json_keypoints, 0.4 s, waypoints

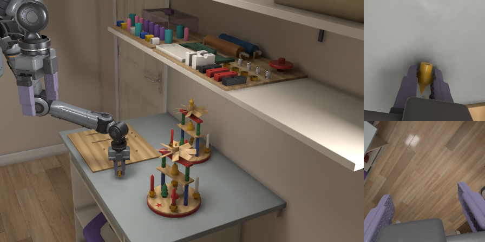R 540 -374 662, 0 0 -100, 0 -100 0, 94. L 443 361 29, 1 -1 -100, -94 -35 0, 22. Base. Camera 1068 -1207 1043, -19 89 -41, 97 23 4
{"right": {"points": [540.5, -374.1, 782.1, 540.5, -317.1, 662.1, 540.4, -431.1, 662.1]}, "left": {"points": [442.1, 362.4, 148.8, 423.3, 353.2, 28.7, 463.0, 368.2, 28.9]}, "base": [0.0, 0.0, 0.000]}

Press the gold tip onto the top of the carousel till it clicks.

{"left": {"points": [437.2, 330.5, 279.2, 451.7, 357.5, 162.7, 472.0, 358.0, 167.2]}}
